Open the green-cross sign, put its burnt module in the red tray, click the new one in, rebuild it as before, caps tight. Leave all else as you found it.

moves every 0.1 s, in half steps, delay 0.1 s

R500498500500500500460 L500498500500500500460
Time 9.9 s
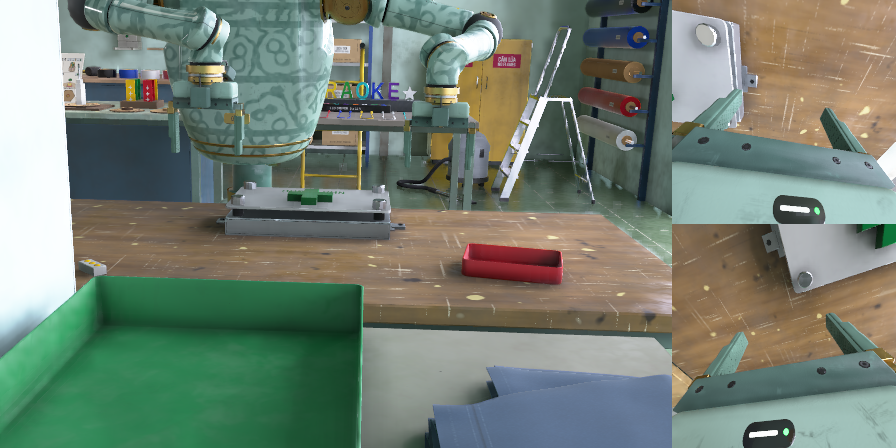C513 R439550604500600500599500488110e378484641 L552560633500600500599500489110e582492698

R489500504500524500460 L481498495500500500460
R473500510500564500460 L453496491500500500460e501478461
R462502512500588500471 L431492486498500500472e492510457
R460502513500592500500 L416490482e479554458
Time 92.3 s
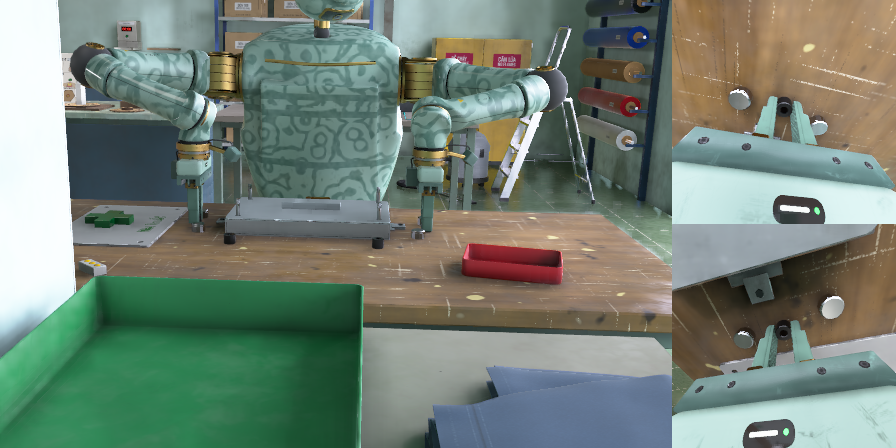C513 R429589629500600500496499400020e369514664 L547590624500600500498500400020e609520657

R500500500
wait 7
R500500500500500500517 L500500500500500500518
hold
hold
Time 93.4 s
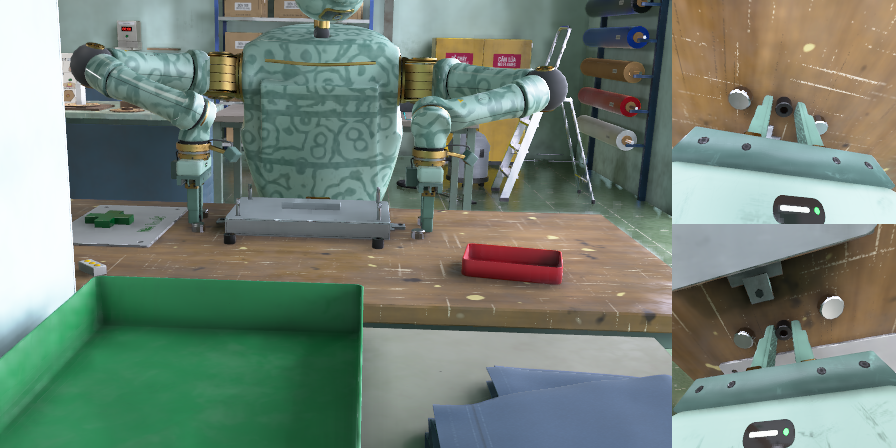C513 R429589629500600500496500400036e369514664 L547590624500600500498500400038e609520657

hold
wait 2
R500492502 L500494500
R500470502 L500470502
R501446502 L500446502
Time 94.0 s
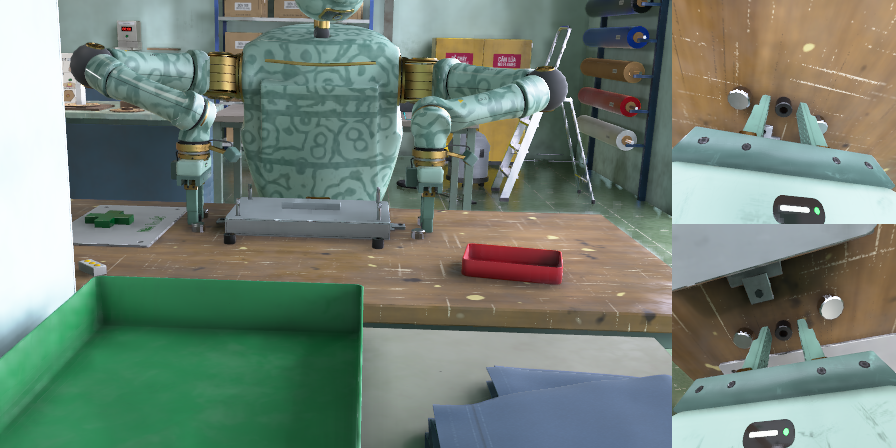C513 R429589629500600500496500400037e369514664 L547590624500600500497500400038e609520657

R502430500 L500432502
R506426501 L501430502
R518430500 L502428500
R536438502 L502428500
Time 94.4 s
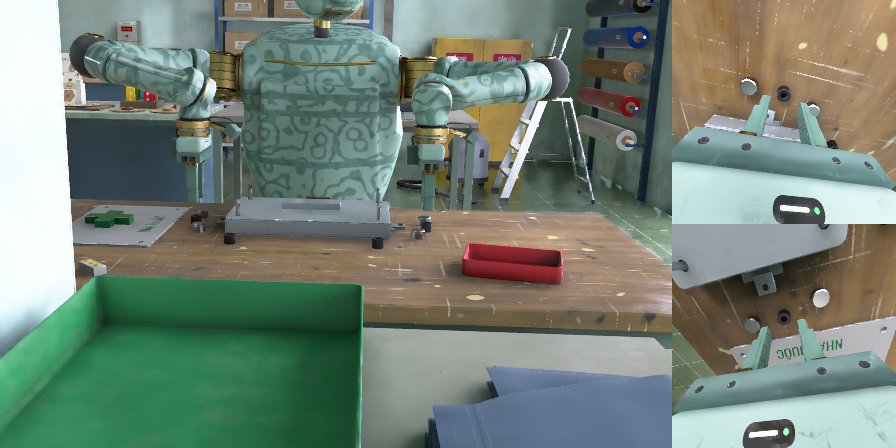C513 R429576629500600500496500400037e368508666 L547577624500600500498500400038e610514658

R563458502 L500436500
R585476503 L500450502
R604492504 L500470500
R612498505
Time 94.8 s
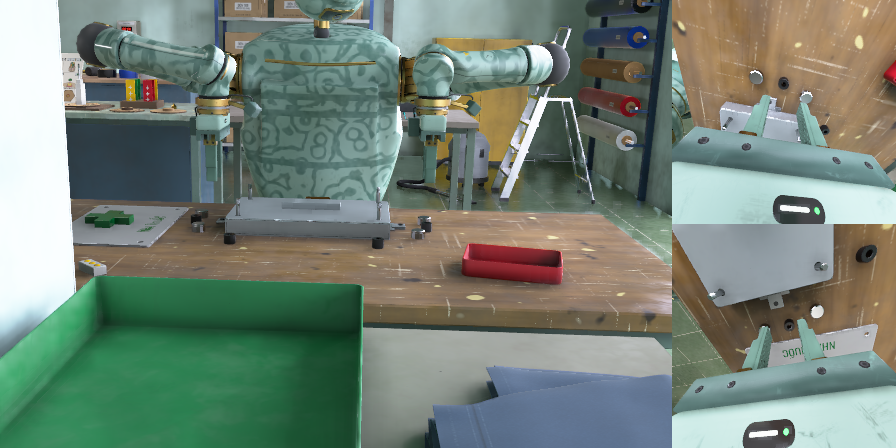C513 R441566629500600500496500400037e376503659 L547564624500600500498500400038e610507660

R616500506
R618498507
R618500505
R612504505
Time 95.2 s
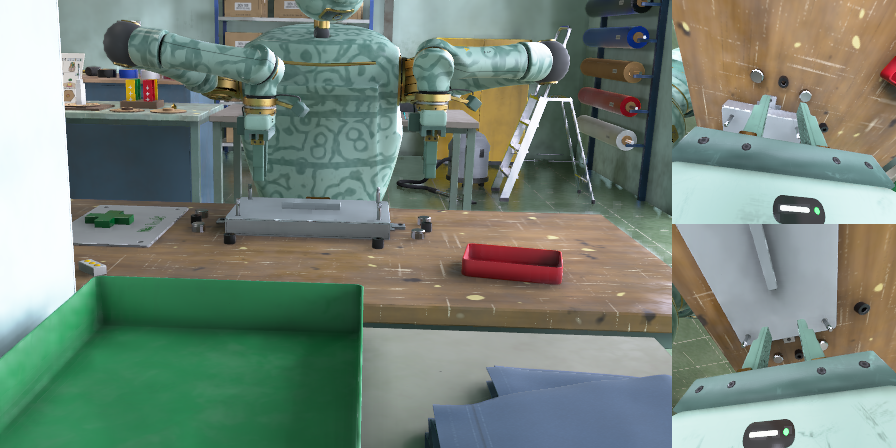C513 R465566630499600500496500400037e395502645 L547563624500600500498500400038e610507660

R592514503
R569530504
R543550502
R522562501
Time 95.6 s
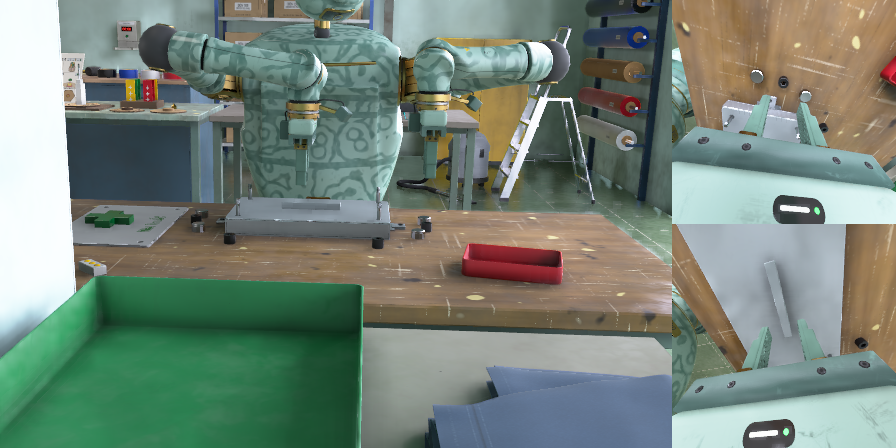C513 R485569631500600501496501400037e414504638 L547563624500600500498500400038e610507660

R508554500
R502536500
R500516502
hold
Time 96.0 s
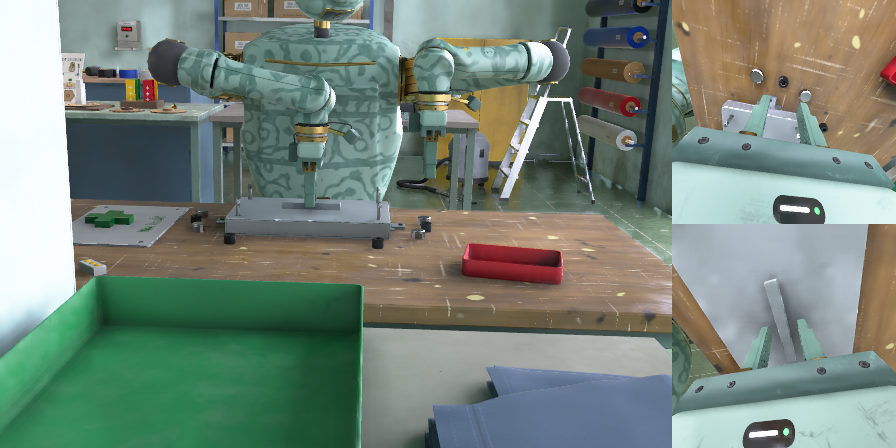C513 R488580631500600500496500400037e417511637 L547563624500600500498500400038e610507660

hold
R500500500500500500463
R502500500
hold
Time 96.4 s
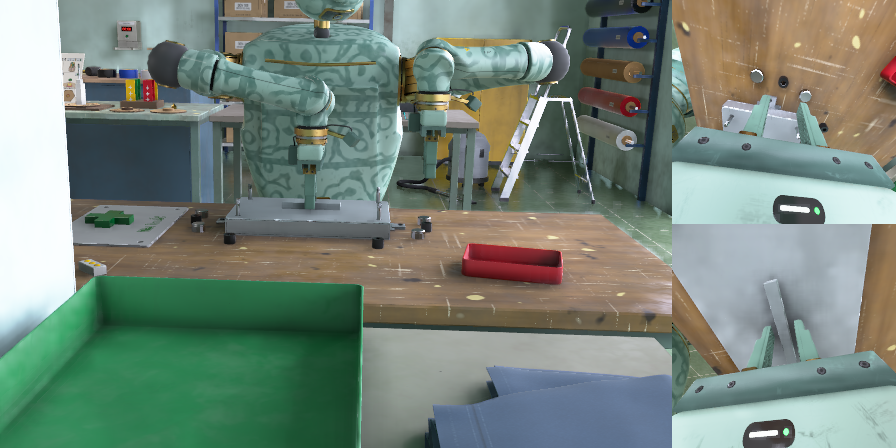C513 R488580631500600500496500400015e417511637 L547563624500600500498500400038e610507660

R502494500
R500472500
R500448500
R498432500
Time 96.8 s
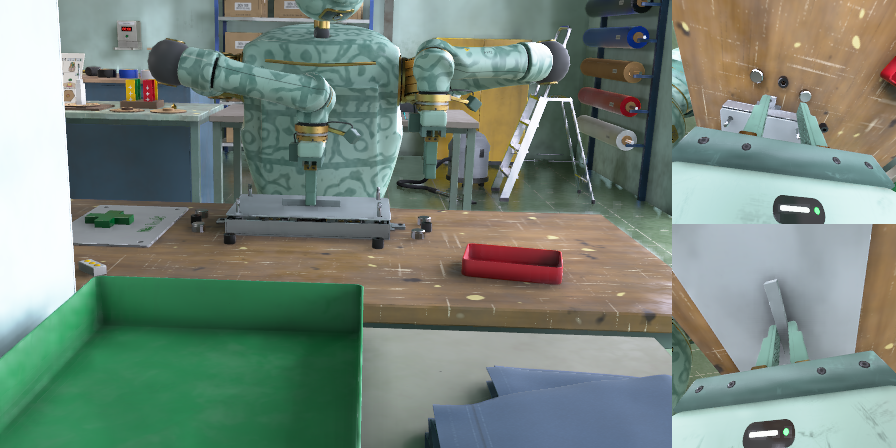C513 R488577631500600500496500400014e417510637 L547563624500600500498500400038e610507660

R494432501
R480450499
R460472497500504500500
R430488494500516500500
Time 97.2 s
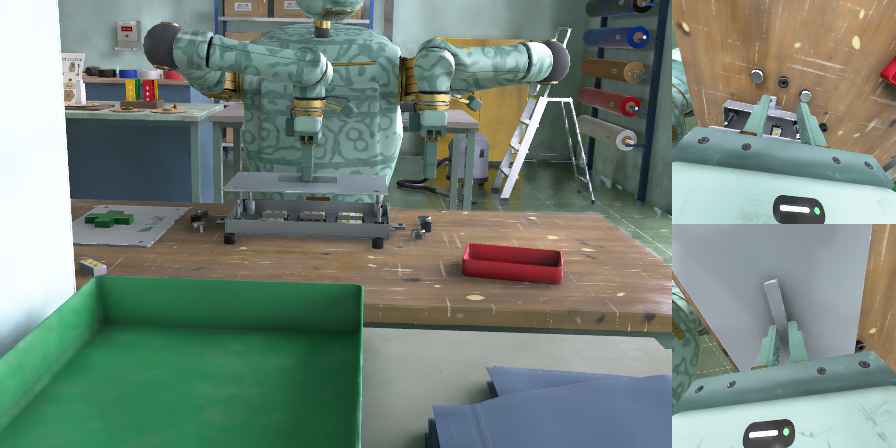C513 R485566630500600500496500400013e415503639 L547563624500600500498500400038e610507660

R405494492500530500500 L495498503500500500540
R391498493500544500500 L470498505500500500540
R387498492500552502500 L440498509500500500540
R385498490500556502500 L415500511500500500529
